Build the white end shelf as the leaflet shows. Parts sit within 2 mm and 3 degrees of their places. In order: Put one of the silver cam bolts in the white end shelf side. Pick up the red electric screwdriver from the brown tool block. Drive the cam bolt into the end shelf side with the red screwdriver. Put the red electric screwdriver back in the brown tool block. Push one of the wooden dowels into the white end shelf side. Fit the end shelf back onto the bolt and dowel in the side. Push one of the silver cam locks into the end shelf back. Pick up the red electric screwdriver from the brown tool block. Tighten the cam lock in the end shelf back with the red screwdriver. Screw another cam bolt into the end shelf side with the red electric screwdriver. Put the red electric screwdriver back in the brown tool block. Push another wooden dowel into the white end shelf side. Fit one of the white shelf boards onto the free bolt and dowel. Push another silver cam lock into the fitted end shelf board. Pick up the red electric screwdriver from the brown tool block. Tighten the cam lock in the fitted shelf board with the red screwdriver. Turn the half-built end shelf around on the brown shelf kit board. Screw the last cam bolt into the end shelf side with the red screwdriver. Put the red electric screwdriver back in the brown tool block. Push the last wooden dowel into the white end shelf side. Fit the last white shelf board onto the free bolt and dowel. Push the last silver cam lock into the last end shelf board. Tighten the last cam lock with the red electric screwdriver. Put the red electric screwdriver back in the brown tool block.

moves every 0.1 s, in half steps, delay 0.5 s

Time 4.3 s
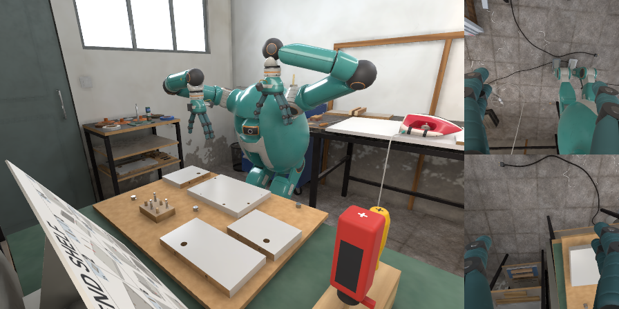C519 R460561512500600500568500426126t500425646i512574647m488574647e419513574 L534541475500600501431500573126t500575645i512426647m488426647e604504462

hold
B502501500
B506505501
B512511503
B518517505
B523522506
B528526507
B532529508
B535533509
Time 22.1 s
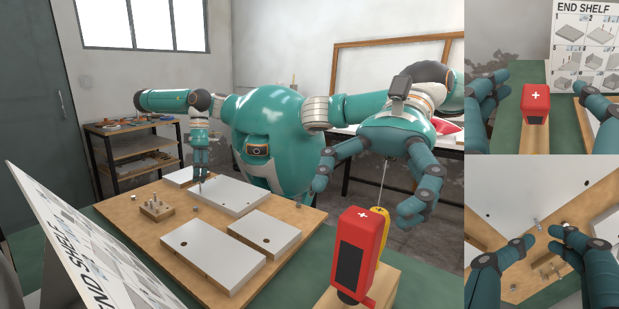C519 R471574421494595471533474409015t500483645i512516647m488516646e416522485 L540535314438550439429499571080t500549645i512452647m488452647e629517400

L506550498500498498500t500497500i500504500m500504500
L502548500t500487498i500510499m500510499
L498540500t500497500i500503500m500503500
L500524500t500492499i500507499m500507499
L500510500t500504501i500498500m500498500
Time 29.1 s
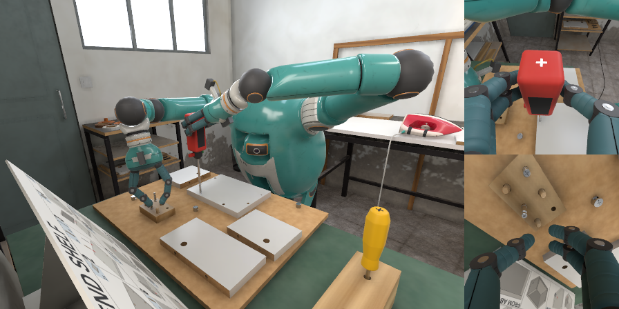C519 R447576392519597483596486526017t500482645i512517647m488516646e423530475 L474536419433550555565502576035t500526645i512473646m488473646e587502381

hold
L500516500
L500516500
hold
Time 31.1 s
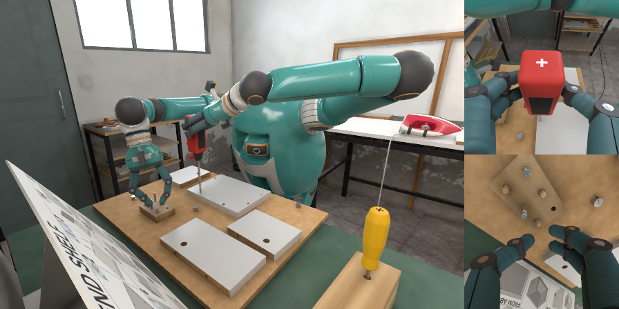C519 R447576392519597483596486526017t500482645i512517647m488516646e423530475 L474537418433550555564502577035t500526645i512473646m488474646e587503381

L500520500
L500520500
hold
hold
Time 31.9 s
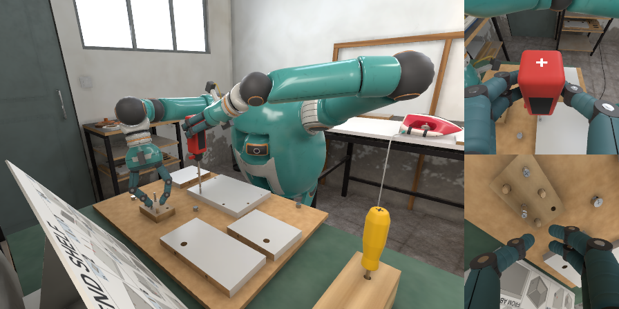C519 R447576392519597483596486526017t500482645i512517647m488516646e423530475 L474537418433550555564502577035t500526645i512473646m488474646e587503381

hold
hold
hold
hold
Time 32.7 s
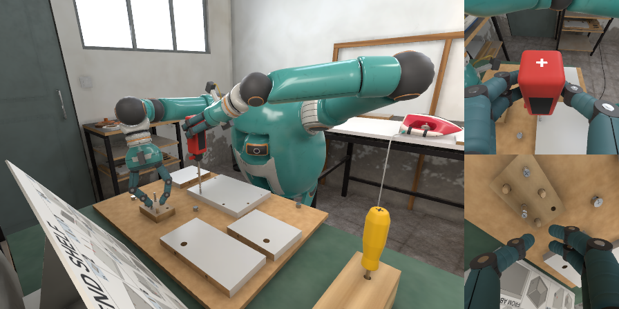C519 R447576392519597483596486526017t500482645i512517647m488516646e423530475 L474538418433550555564502577035t500526645i512473646m488474646e587503381

L502484498500498500500
L506472494500494502500
L521464473500480502500
L535466450500468500500
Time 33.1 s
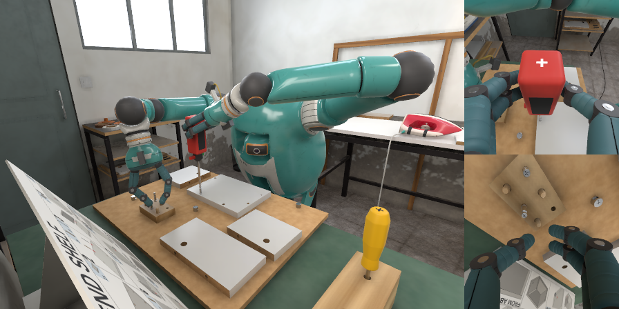C519 R447576392519597483596486526017t500482645i512517647m488516646e423530475 L474537418433550555564502577035t500526645i512473646m488474646e587503381

L548470429500464500500
L554478419500464500500
L556482415500466500500
L558482415500468500500
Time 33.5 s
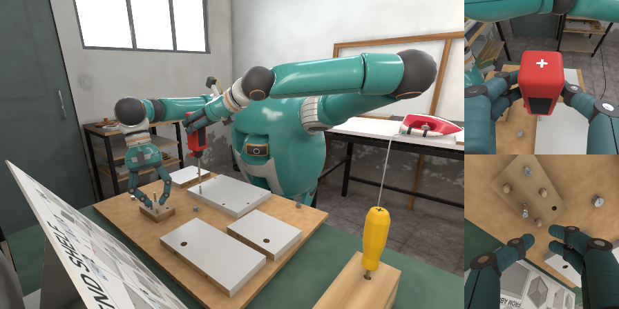C519 R446576392519597483596486526017t500482645i512517647m488516646e423530475 L476533416429550550559502581035t500526645i512473646m488473646e591502382

L557484413500468500500
L555486413500468500500
L555490413498470498500
L555490413498470498500
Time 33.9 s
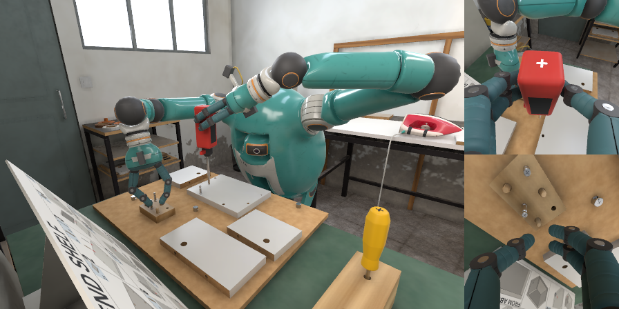C519 R447576392519597483596486526017t500482645i512517647m488516646e423530475 L488527396418550527532502595035t500526645i512473646m488473646e608505388

L555490413500470500500
L555492413500470500500e527522517
L555494413500470500500e521522513
L553492413500470500500
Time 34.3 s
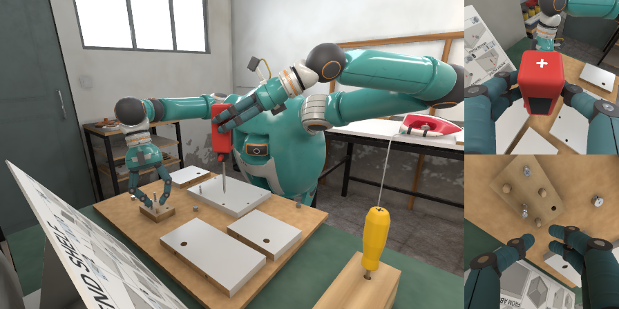C519 R447576392519597483596486526017t500482645i512517647m488516646e423530475 L499525379414550510512502599035t500526645i512473646m488473646e619511394

L555496413500468500500
L553498413498468500500
L555498413498468500500
L553500413500468500500
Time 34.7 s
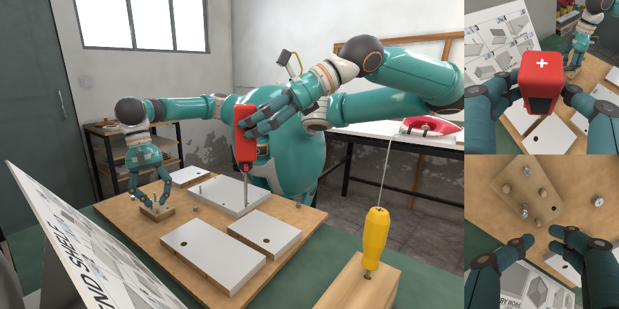C519 R447576392519597483596486526017t500482645i512517647m488516646e423530475 L511524360414550491490502599035t500526645i512473646m488473646e625515397

L553504413500468500500
L552508415500466498500
L552512417500464498500e498504496
L546518425500464500500
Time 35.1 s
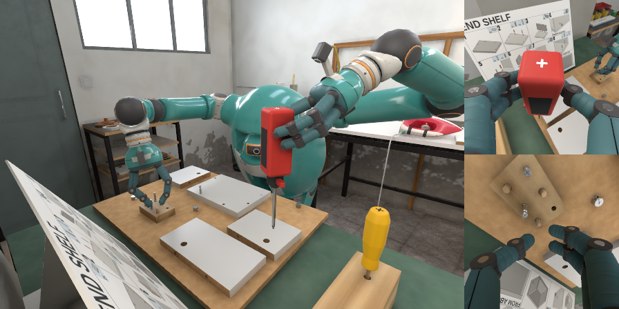C519 R447576392519597483596486526017t500482645i512517647m488516646e423530475 L525523338420550468465502593035t500526645i512473646m488473646e628517400

L533524446498468500500
L520526467498474500500
L509516487500486500500
hold
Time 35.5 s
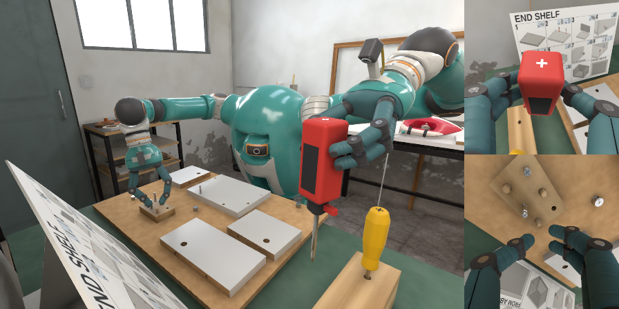C519 R447576392519597483596486526017t500482645i512517647m488516646e423530475 L535525322429551452445502583035t500526645i512473646m488473646e628517400

hold
hold
hold
L498512502500496500500
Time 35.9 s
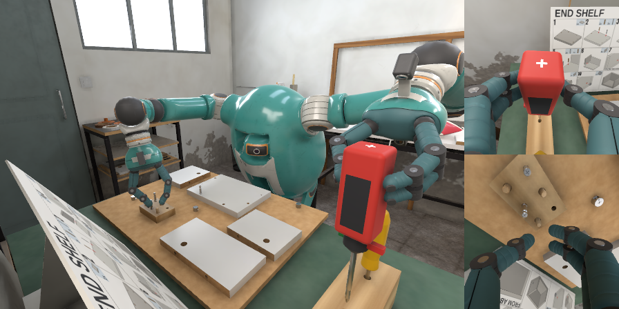C519 R447576392519597483596486526017t500482645i512517647m488516646e423530475 L541530313439551439430503572035t500526645i512473646m488473646e628517400

L496526504500492500500
L498530504
L500530502500498500500
L502538502
L500546502
L500548500
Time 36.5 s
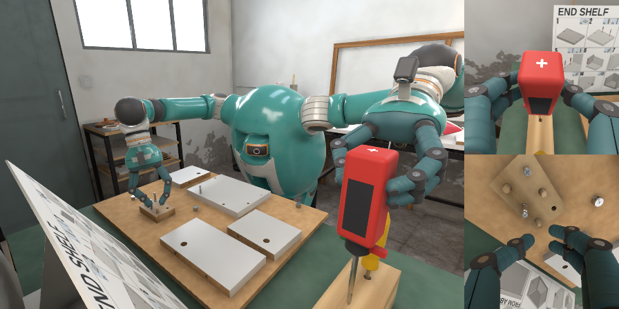C519 R447576392519597483596486526017t500482645i512517647m488516646e423530475 L541532313441551438429503570035t500526645i512473646m488473646e628517400

L500546500
L500538500
L500528502
L500514502
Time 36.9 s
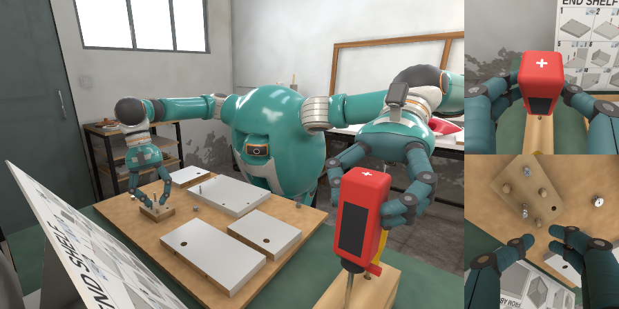C519 R447576392519597483596486526017t500482645i512517647m488516646e423530475 L541540314442551437428503569035t500526645i512473646m488473646e629517401

hold
hold
Lt500476491i500520494m500520494
Lt500491498i500507499m500507499
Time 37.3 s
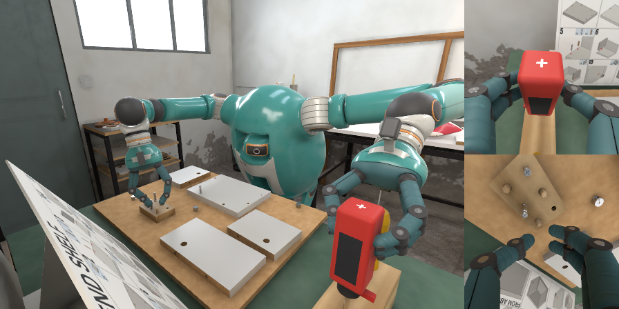C519 R447576392519597483596486526017t500482645i512517647m488516646e423530475 L541550314442551437428503569035t500526645i512473646m488473646e629517401

Lt500501500i500499500m500499500
Lt500502500i500498500m500498500
Lt500503500i500497500m500497500
L500500500t500503500i500496500m500496500
Lt500511500i500490500m500490500
Li500492500m500492500
Lm500494500
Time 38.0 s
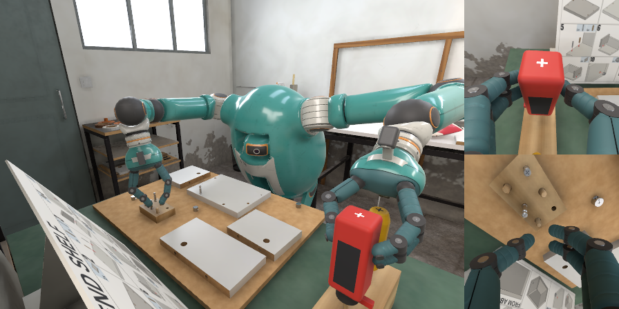C519 R447576392519597483596486526017t500482645i512517647m488516646e423530475 L541550314442551437428503569040t500528645i512471647m488471647e629517401

hold
hold
Li500499500
hold
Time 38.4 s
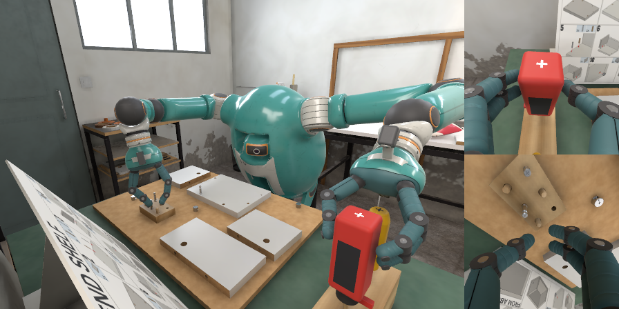C519 R447576392519597483596486526017t500482645i512517647m488516646e423530475 L541550314442551437428503569058t500538645i512463647m488463647e629517401

hold
R500512500t500502500i500498500m500499500
R500524500t500507498i500495499m500495499
R500528502t500503499i500498499m500498499
R500524500t500507497i500494498m500494498
R498514500t500497501i500501501m500501501
R500504500
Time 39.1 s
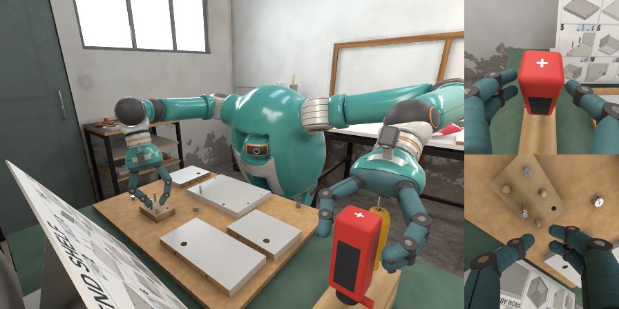C519 R447578392519597483596486526015t500483645i512516647m488516646e423531475 L541550314442551437428503569061t500540645i512461647m488461647e629517401

Rt500496502
hold
Rt500503500i500496500m500496500
R500500500t500505500i500494500m500495500
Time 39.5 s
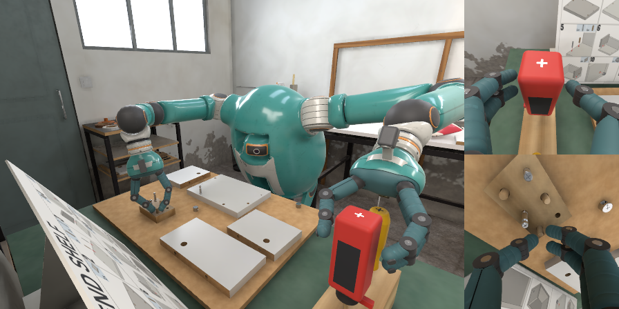C519 R447582392519597483596486526007t500488643i512512645m488512645e423534475 L540550314442551437428503569061t500540645i512461647m488461647e629517401

R500502500m500495500
Rt500504500i500494500m500495500
Rt500505500i500494500m500495500
Rt500501500i500499500m500499500
Rt500503499i500497498m500498499
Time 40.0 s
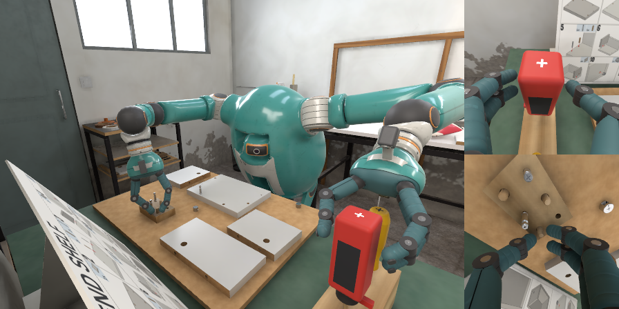C519 R447582392519597483596486526008t500487645i512512647m488512647e423534475 L541550314442551437428503569061t500540645i512461647m488461647e629517401

Rt500504497i500495497m500498498
hold
Rt500505498i500493498m500497499
L500496500
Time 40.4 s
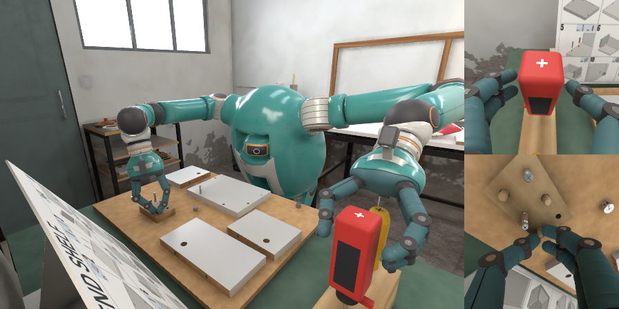C519 R447582392519597483596486526001t500490646i512509648m488507647e423534475 L541550314442551437428503569061t500540645i512461647m488461647e629517401

R500498500 L500476500
R500494500 L500450500
R500488500 L502428500
R498480500 L500420500e496502494
